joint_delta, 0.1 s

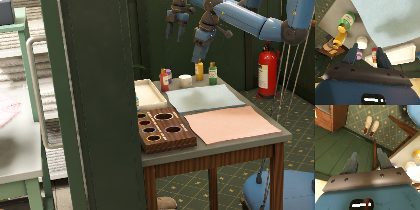R joints 32 11 102 7 -102 -74, 474 -435 141, 21 0 -98, -68 72 -14, 56. L joints -39 4 108 -1 -93 3, 429 -62 135, 26 -19 -95, 58 81 -1, 54. Torso joints 756. Base. Camera 764 1792 649, -8 -93 -35, -99 11 -7

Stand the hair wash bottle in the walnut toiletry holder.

R499500500498500502500 L434542439482527543500 B500500500
